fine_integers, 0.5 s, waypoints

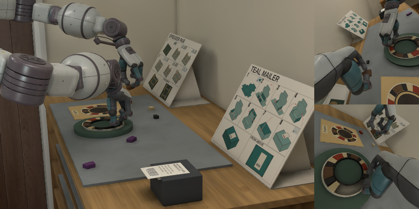R 677 84 925, 0 0 -100, 54 84 0, 6, tips 24 39 133, 27 76 135, 9 54 93. L 740 314 1011, -1 1 -100, -61 79 1, 7, tips 25 -37 133, 27 -74 136, 9 -55 81. Base. Camera 610 -1756 1506, 11 96 -27, 99 -12 -2
67715,8398,92526,-8792,-30130,-38,610,2372,3886,13321,2661,7646,13515,889,5426,9283,74005,31414,101081,10201,-29686,-166,667,2471,-3738,13316,2705,-7421,13579,887,-5469,8112,0,0,0

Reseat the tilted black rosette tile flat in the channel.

67704,8420,92652,-8623,-30237,-35,264,2481,4110,13249,2766,7162,13460,890,5426,8983,73988,31377,101057,10201,-29685,-167,0,2434,-4088,13205,2672,-7134,13400,889,-5478,8114,50,-35,-2
